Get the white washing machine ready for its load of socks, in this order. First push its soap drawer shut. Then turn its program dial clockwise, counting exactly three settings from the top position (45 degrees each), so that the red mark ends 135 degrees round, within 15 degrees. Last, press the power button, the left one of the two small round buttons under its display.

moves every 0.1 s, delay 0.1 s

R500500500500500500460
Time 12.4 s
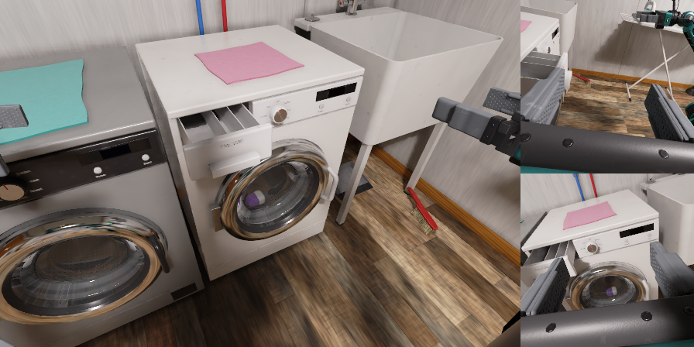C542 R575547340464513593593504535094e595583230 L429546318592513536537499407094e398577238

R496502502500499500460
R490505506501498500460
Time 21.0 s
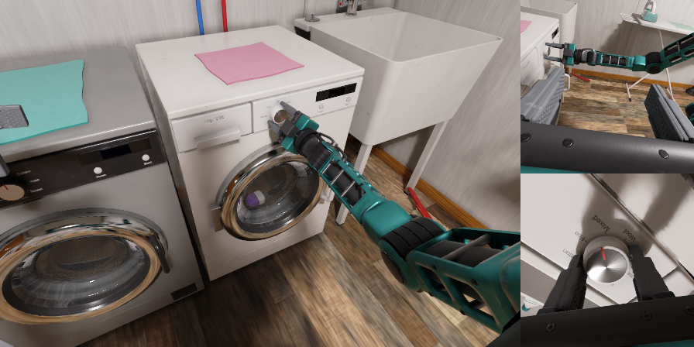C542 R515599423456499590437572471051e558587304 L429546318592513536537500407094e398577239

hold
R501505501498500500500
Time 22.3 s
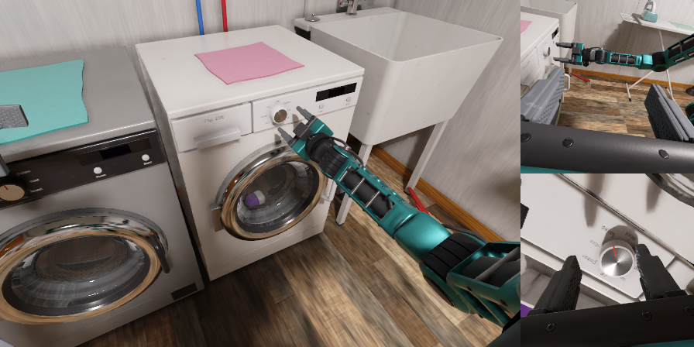C542 R528600418468511594434568469064e574585300 L429546318592513536537500407094e398577238

R546508529489513494500e516468527
R545507528489513494500e511467527
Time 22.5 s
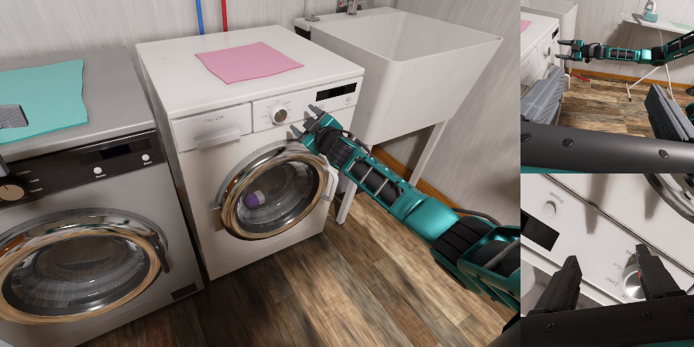C542 R538602424477520595434569470064e578579305 L429546318592513536537499407094e398577238

R542507525490512495500e503472524
R531505518492508496500e499480517
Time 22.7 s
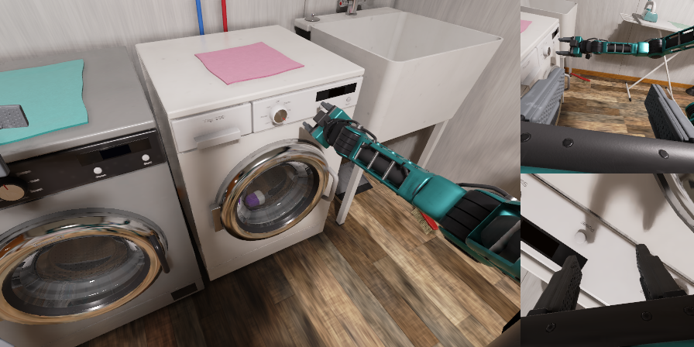C542 R548604430488528595434569471064e578572311 L429546318592513536537499407094e398577238

R520502511495505498500e497487511
R509501505498503499500
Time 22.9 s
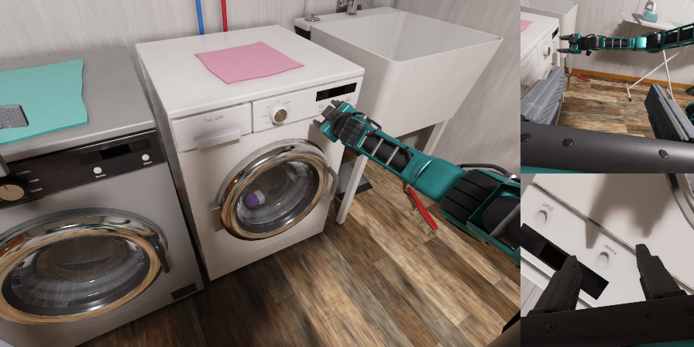C542 R553605433492532594434569471064e578571312 L429546318592513536537499407094e398577238

hold
hold
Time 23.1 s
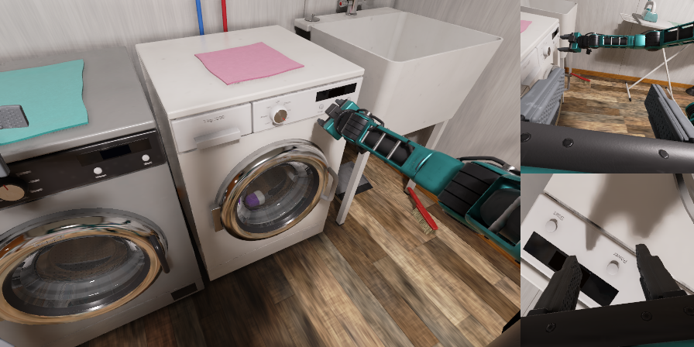C542 R555605434495534594434569471064e577569314 L429546318592513536537500407094e398577238

hold
R500500500499500500460
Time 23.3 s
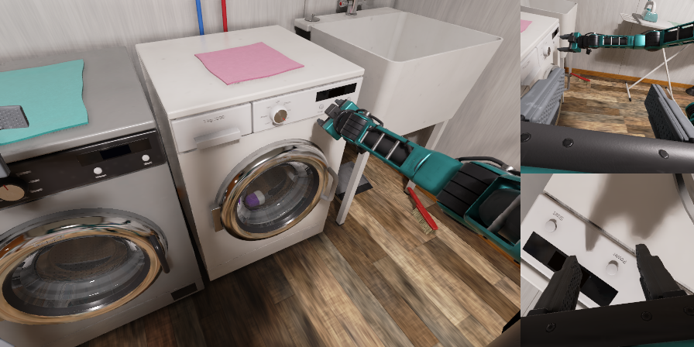C542 R555605434495534594434569471064e577569314 L429546318592513536537499407094e398577238

R499500502499500500460
R498500504500500500460
